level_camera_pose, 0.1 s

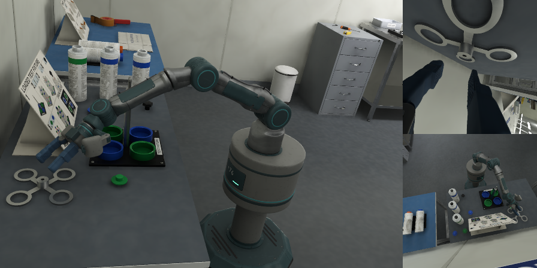R -373 744 1021, -49 52 -70, 82 -1 -58, 54. Base. Camera 1584, 7 48 88, 99 -15 0
R407686505451552430582499442054 B500500500

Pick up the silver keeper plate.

R406686505450551430582500442054
